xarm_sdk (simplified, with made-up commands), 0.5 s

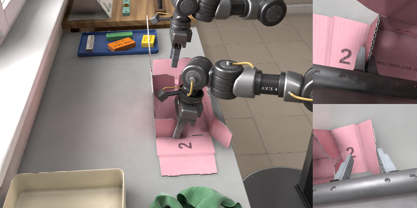R 451 -208 76, 17 2 -99, -6 -100 -3, 56. L 490 122 17, 26 -1 -97, -6 -100 0, 3. Base. Camera 632 1035 775, -8 -81 -58, -99 11 -3
right.set_servo_cartesian([451.3, -208.1, 76.4, -178.3, -9.5, -3.8])
right.set_gripper_position(437)
left.set_servo_cartesian([489.6, 121.9, 16.8, -179.9, -15.1, -3.5])
left.set_gripper_position(19)
base.move(0.0, 0.0, 0.0)

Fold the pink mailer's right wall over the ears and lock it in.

right.set_servo_cartesian([453.1, -260.1, 65.2, -175.1, -10.2, -4.4])
right.set_gripper_position(0)
left.set_servo_cartesian([489.5, 123.1, 0.9, -179.8, -14.4, -3.6])
left.set_gripper_position(24)
base.move(0.0, 0.0, 0.1)
